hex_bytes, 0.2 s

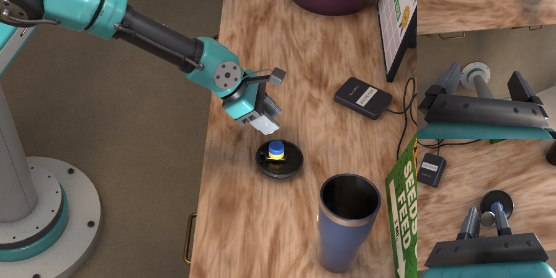R 107 968 922, 67 74 -12, -17 0 -98, 31. L -93 814 1327, 19 91 -37, -35 -29 -89, 94. Camera 1837, -1 74 67, 100 2 0

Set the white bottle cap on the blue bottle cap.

7A18AE7B37DA7EF80FB42800801800800800800000
